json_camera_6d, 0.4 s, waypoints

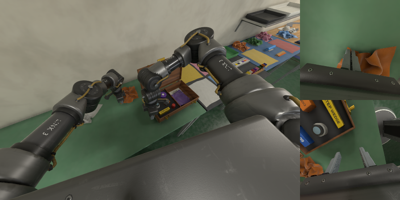R 4 87 640, 0 56 83, 28 79 -54, 54. L -234 15 831, 0 57 82, -42 -75 52, 2. Base. Camera 707, 0 -56 -83
{"right": {"position": [0.004, 0.087, 0.640], "rotation": [0.959, -0.231, 0.162, 0.282, 0.793, -0.540], "gripper": 0.054}, "left": {"position": [-0.234, 0.015, 0.831], "rotation": [-0.909, 0.344, -0.237, -0.418, -0.749, 0.515], "gripper": 0.002}, "base": [0.000, 0.000, 0.000]}

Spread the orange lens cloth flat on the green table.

{"right": {"position": [0.005, 0.086, 0.640], "rotation": [0.958, -0.235, 0.165, 0.287, 0.793, -0.538], "gripper": 0.054}, "left": {"position": [-0.238, 0.026, 0.812], "rotation": [-0.907, 0.348, -0.239, -0.422, -0.746, 0.515], "gripper": 0.000}, "base": [0.000, 0.000, -0.001]}
